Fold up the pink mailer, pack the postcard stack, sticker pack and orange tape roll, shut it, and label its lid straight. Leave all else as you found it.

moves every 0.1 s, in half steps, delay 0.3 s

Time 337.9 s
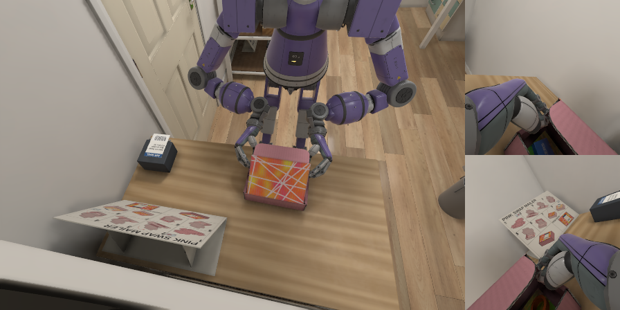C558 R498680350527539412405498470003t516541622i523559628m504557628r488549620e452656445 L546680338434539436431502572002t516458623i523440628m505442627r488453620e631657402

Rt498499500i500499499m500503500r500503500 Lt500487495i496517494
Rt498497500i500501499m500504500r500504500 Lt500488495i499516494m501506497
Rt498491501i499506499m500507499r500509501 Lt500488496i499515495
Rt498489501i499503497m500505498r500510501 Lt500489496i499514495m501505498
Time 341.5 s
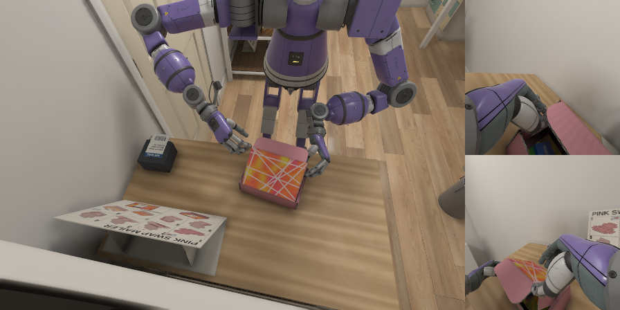C558 R496654358570571493511480403041t515518625i521574626m504574626r487575622e421591437 L544680338432540439433500574001t517460623i522444627m504445626r488452621e631657402

R540496486495500525500e519474448
R552504484496506531500e522492435
R563508480496512535500e529506417
R569510477494516536500e544514398
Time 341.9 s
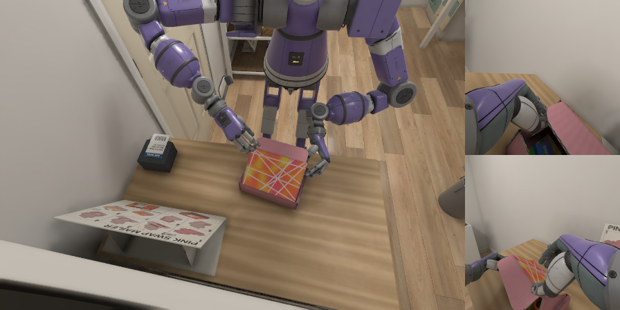C558 R502651356556583494521479405041t515518625i521574626m504574626r487575622e425580426 L544680338432540439433500574001t517460623i522444627m504445627r488452621e631657402

R571510477494516534500e560514387
R573508476492516534500
R571510477492516534500
R569508475492516534500e619486388
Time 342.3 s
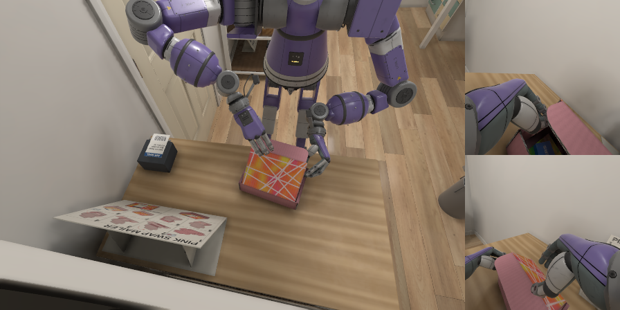C558 R514653352533594487518481403041t515518625i521574626m504574626r487575622e434581405 L544680338432540439433500574001t517460623i522444627m504445627r488452621e631657402

R561508478493514530500
R534504487497508517500
R509502496499502506500
L498502500
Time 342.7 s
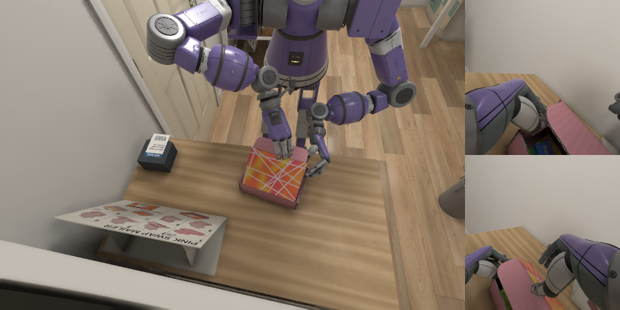C558 R527655347510598481512480403041t515518625i521574626m504574626r487575622e451580387 L544680338432540439433500574001t517460623i522444627m504445627r488452621e631657402

hold
hold
hold
hold
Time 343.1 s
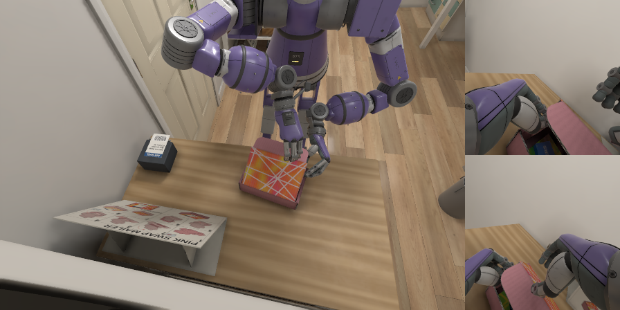C558 R531656346502598479511479403041t515518625i521574626m504574626r487575622e459579381 L544680338432540439433500574001t517460623i522444627m504445627r488452621e631657402

hold
R497516507500510500500 Lt500485494i499510496
R496532513500520500500 Li499509497m500502499
R497540517500526500500 Lt500495498i500503499m500501500
R497536515500524500500e531538480 Lt500501500i500499500m500499500
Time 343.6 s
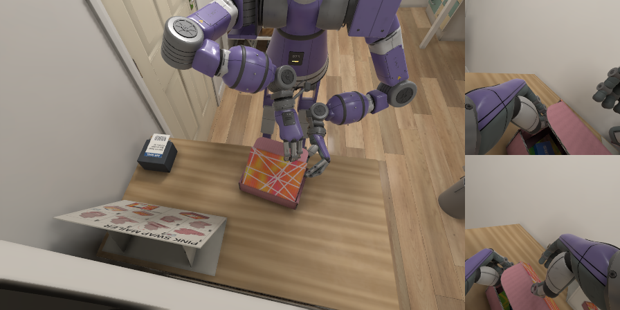C558 R530657346502598479509479403041t515518625i521574626m504574626r487575622e460580381 L544680338432540439433500574000t517460623i522444627m504445627r488452621e631657402

R498524511500516500500e522520486 Lt500502500i500499500m500498500r500498500
L503500504t500502500i500498500m500498500r500497500
L518496519500502500500t500502500i500498500m500497500r500496500
L535490536500504500500t500506500i499494499m500493499r500495500
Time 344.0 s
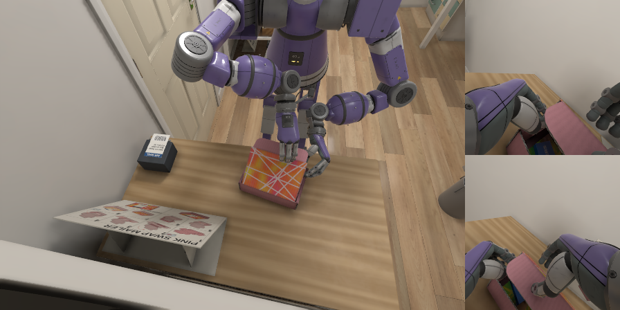C558 R530663349499598479494479402040t515519625i521574626m504574626r487575622e464587378 L544680338432540439433500575003t517461624i522443627m504445627r488452621e631657402

Rt499500500 L547484532502516498500t499510500i499491499m500491499r500486501
Rt499500500 L548482515503528495500t498510500i499494499m500494499r499488501
Rt499500499 L544484498503536493500t499505501r499491501
L539486489505536493500t499499501i500501500
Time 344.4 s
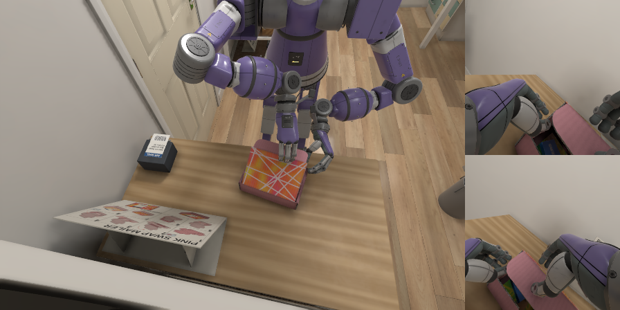C558 R529664349499598479493479402040t515519625i521574626m504574626r487575622e465588377 L548679343431541441435500576012t517466624i521439627m504439626r488447620e636655404

L534488485505538493500i500501499
L532486486503538493500r500499500
L530486484503538493500
L525486483503538493500
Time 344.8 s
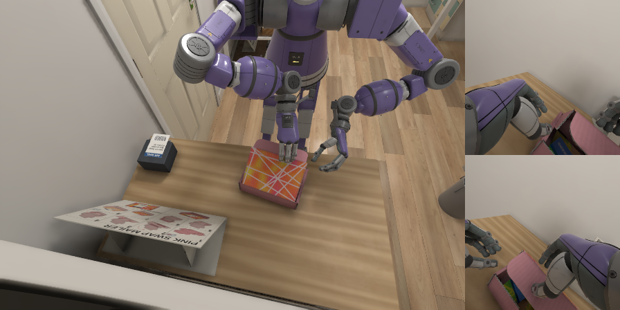C558 R530664349499598479493479402040t515519624i521574626m504574626r487575622e465588377 L557676343419546464460500591022t515472625i521435626m504435625r487436622e655633399

L517486483501538496500
L513484481499540496500
L508484480500540498500
Rt500500501 L507484480500538498500
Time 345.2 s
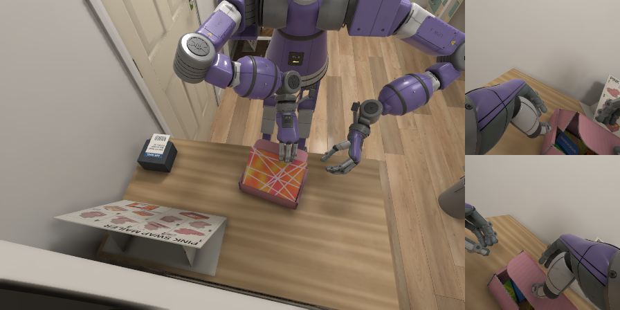C558 R530664349499598479493479402040t515519624i521574626m504574626r487575622e465588377 L562674341415550485482500598021t515471625i521435625m504435625r487435622e661621398

L506486478499538496500
L505488481499540496500
L497496482500540498500
L491506483500538498500
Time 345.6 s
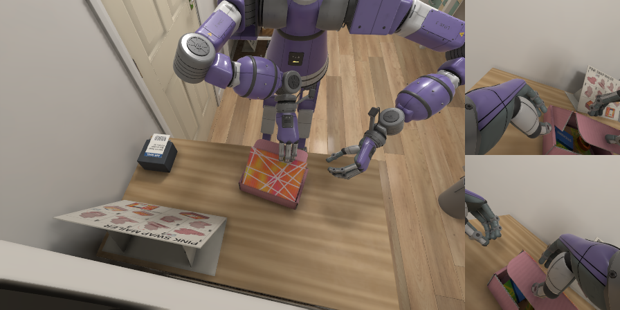C558 R530664349498598479493479402040t515519624i521574626m504574626r487575622e465588377 L564670338415552512514501599021t515471625i521435625m504435625r487435622e662614396

L482512481499538496500
Rt501499500 L478520482499538496500
L476522482497538496500
L477522484497538496500
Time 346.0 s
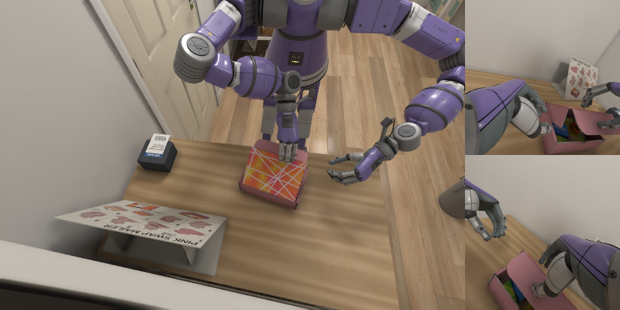C558 R530664349498598479493479402040t515519625i521574626m504574626r487575622e465588377 L563670335422553532538501592021t515471625i521435625m504435625r487435622e659619393

L477522484495538497500
L477522486494536499500
L480518490486532503500e450520463
L483514495478528504500
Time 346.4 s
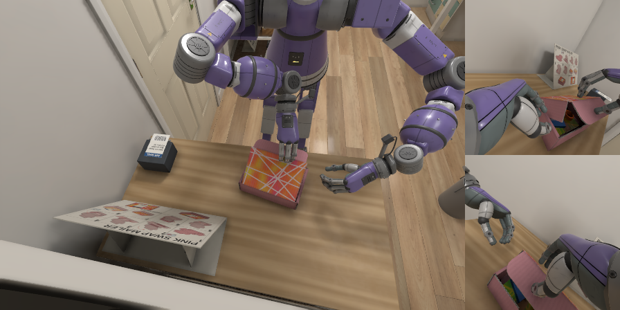C558 R530664349498598479493479402040t515519625i521574626m504574626r487575622e465588377 L559675332435556552562501578021t515471625i521435625m504435625r487435622e650629384

L489508498471522508500
L493508503470518512500
L493506505468516514500
L493506505468516514500
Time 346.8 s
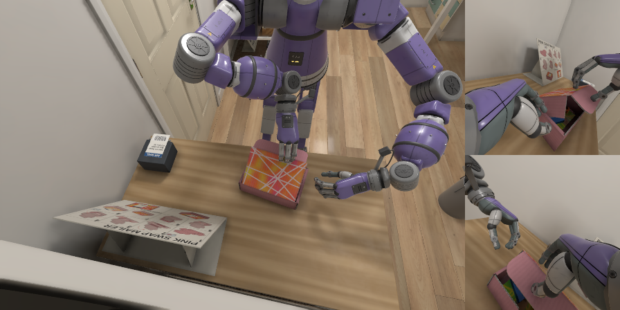C558 R529664349498598479493479402040t515519625i521574626m504574626r487575622e465587377 L555679331446561558578510562021t515471625i521435625m504435625r487435622e639634377

Rt500500499 L495506505466516515500
L495506505468516514500
L495506505468516514500
L493506505468514514500
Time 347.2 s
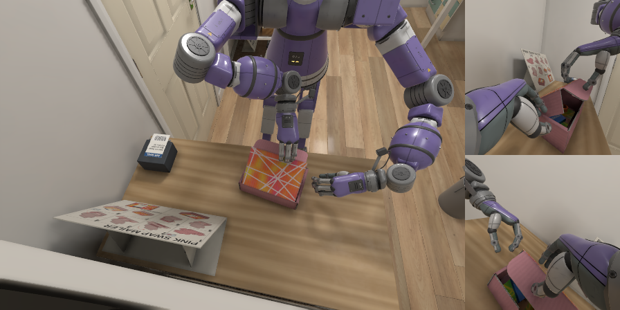C558 R530664349499598479493479402041t515519624i521574626m504574626r487575622e465588377 L554680331446570547583534544021t515471625i521435625m504435625r487435622e636639378

L495506505468514514500
L495506505468516514500
Rt500500501 L495506505468516514500e490510500
L495508505468516514500
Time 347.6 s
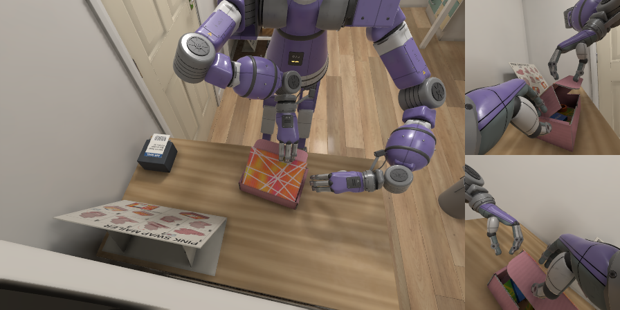C558 R530664349499598479493479402041t515519624i521574626m504574626r487575622e465588377 L553682332443574537582551525021t515471625i521435625m504435625r487435622e634642379

Rt500501501 L495506505468516514500
L495506505468516514500
L495508505468516514500
L495508505470514512500
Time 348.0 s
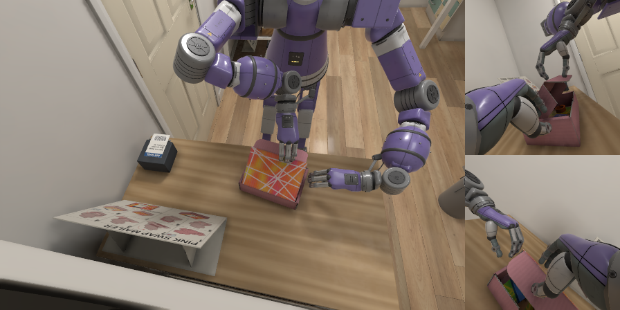C558 R530664349498598479493479402041t515519624i521574626m504574626r487575622e465588377 L551683332440575527579561505021t515471625i521435625m504435625r487435622e632644380

L496504503481508508500
hold
L500500500
hold
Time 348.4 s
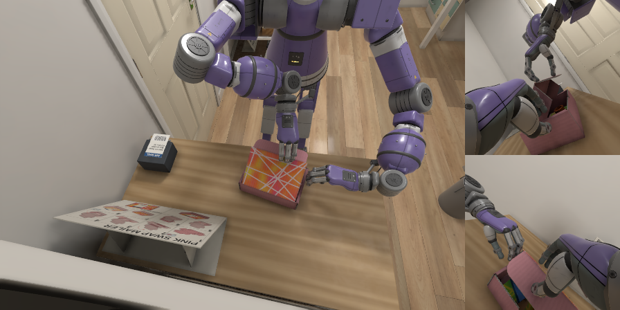C558 R530664349499598479493479402040t515519625i521574626m504574626r487575622e465588377 L550684333435574517573567483021t515471625i521435625m504435625r487435622e629646380

L500504500
L494518503
R500502500t499500499 L487534507
R507514503 L489538504
R511526502 L496528501
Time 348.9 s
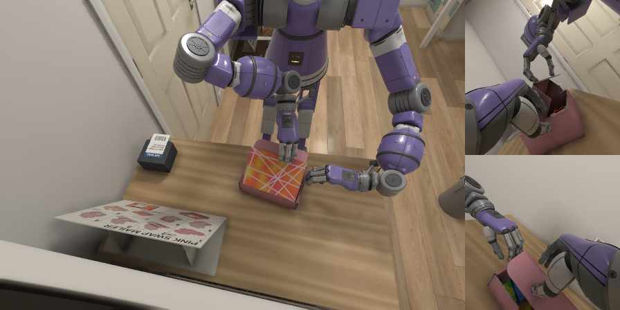C558 R530664349498598479493479402040t515519625i521574626m504574626r487575622e465588377 L550685333435574516572567482021t515471625i521435625m504435625r487435622e629647380

R505532495496500501500 L500524500m500501501
R495532485492500501500t501500500 Li500502500
R490530481484500501500 Lm500505501
R491528483476500501500t501503500 L494518503i500504500
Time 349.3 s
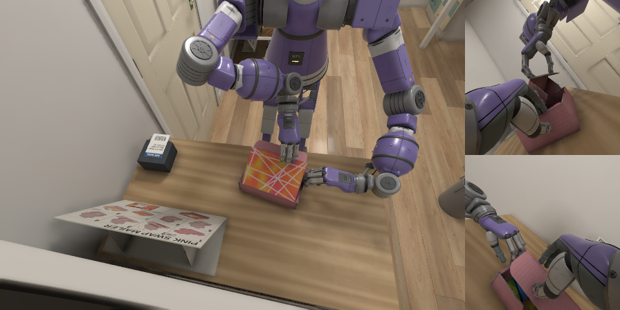C558 R531667350498598479493479402041t514518624i521575626m504574626r487575622e466590376 L549689334434573516571568482023t515471625i521433625m504432625r487435622e626649380

R491528485470500502500t501505500i499499499 Li500505500m499507501
R492526487470500502500e505562505 Lm499507500
R495530493470500504500t501506500e500576512 Li500505499m500508500
R496534503470500504500i500498500m500498499r500496500e505584515 Lm500509499
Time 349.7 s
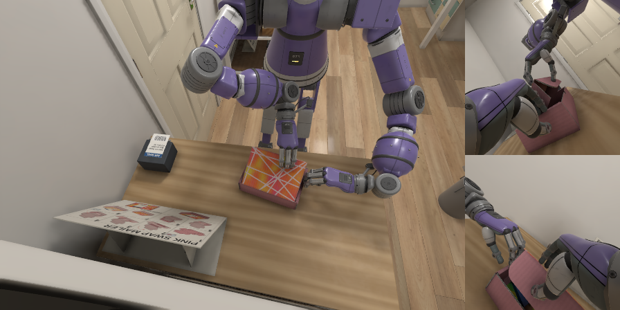C558 R530673346498593464493464407044t515515624i521574626m504574626r487575622e469599375 L549689334433573516570569482024t515471625i521433626m504431626r487435622e626649380

R500534512468500502500t500507499i500496500m500497499r500494500e512584518 Li501505498
R503534518472500501500t500505500i500497500m500498500r500496500e510582522 Lm500509499
R504522524490500500500t500501500i500499500m500501501r500502500e499560525
R505510526508500500500t500498500i500500499m500501500r500505500e484538523 Li500505499m500510498
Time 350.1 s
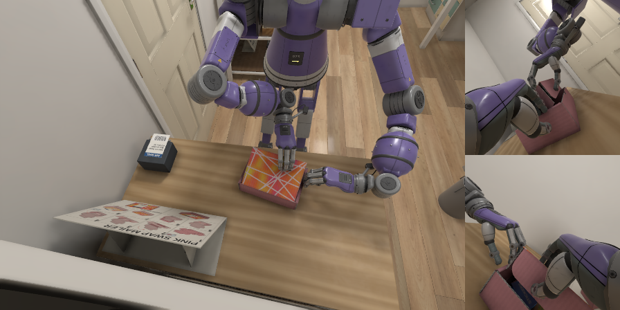C558 R530679347496584445494445416041t516518624i521575625m504573625r487571622e469615378 L549689334433572516570569482022t515471625i521435626m504433626r487435622e626649380

R505504526518500499500t499497500i500501500m500501500r500506500e476526523
R505506528522500498500t500496500m500500499r500505500e476522523 Lm500510498
R504510522528500499500t500496500i500501500m500501499r500504500 Lm500511498
R505514515532500498500t500498500
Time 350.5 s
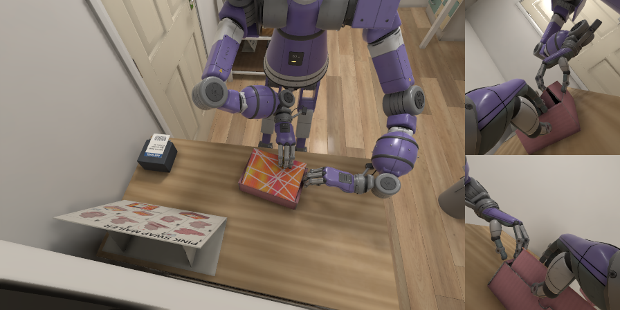C558 R531681352496584446494446416045t516517624i521578625m504577626r487575622e467624383 L549689334433572516570569482022t515471625i522435625m504433626r487435622e626649380

R503518507534500498500 Li499504499m501511497
R503520506534500496500m500497500 Lm501512497
R503524504528500497500
R500526502518500499500i500499500m501496500e498498500
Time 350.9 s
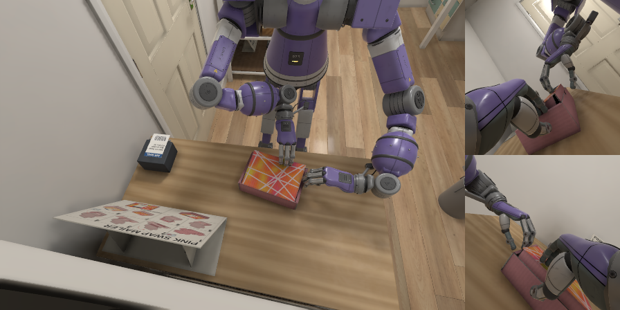C558 R532684356497592462493462408051t516514624i521579625m504581625r487578622e464625385 L549689334433572516570569482021t515471625i522436625m504433626r487435622e625649380

R500520500510500498500m501495500
Lm500513496
hold
hold
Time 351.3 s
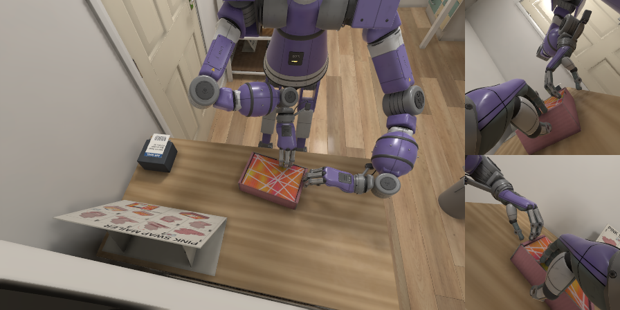C558 R532688358498597477493477403050t516514624i521578625m504579625r487578622e463625385 L549689334433572516570569482021t515471625i521436625m504434626r487435622e625649380

R500484502t499506500i500495500m500494500r500494500 L498496500500500492500t500505500i500497500m500508497r500495500e516490497
R496456501502498500500t499511500i500489500m499489500r500489500 L495470497500498488500t500510500i500491500m500502498r500490500e530478496
R478436490496492499500t500512500i500489500m499488500r500489500 L490452490502492477500i500489500m501499498
R456436484492488500500t500502500i500499500m500499500r500496500 L487448484502488469500m500489501
R434442476487482498500t501512497i500494499m500497499r500497500e418432538 L483454483501486463500i500497500m500489501
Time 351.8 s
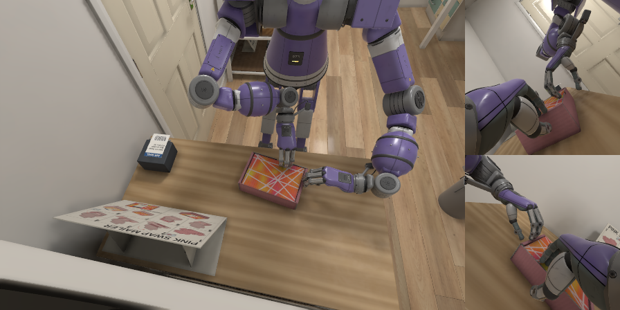C558 R532686358499598479493479403044t515517624i521575625m505575625r487575622e462622385 L548688334435574516572567482021t515473625i521436625m504439624r487432622e628647380

R423448470483478497500t500503500i500497500m500497500e405428559 L480460481501486463500m500492502
R418450466481478497500e403430577 L480462479503486463500m500496501
R419452468481478497500t500504500i500498500m500499500e413440592 L482464481504486465500
R416452467481478497500t501518494i500490497m500495498e420446605 L482464481503486463500
